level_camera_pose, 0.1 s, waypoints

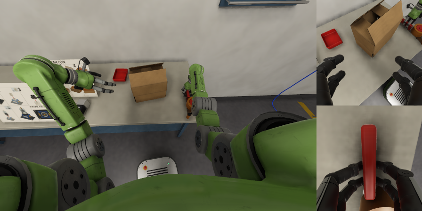R 251 726 559, 0 100 0, 100 0 6, 15, tips 18 -15 146, 18 16 146, -18 16 146, -18 -15 146. L -285 419 397, 37 77 52, 81 0 -58, 100, tips 18 58 146, 18 -58 146, -18 -59 147, -18 59 147. Base. Head -9 58. Camera 753, 0 85 52, 100 0 0
R563682390500600500600500506015t500500500i500500500m500500500r500500500 L429605349537577552581500442100t500500500i500500500m500500500r500500500 B500500500 E500500

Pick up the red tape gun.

R563678390500600500600500506000t500532480i500455468m500456469r500544469 Lt500502500 E499499
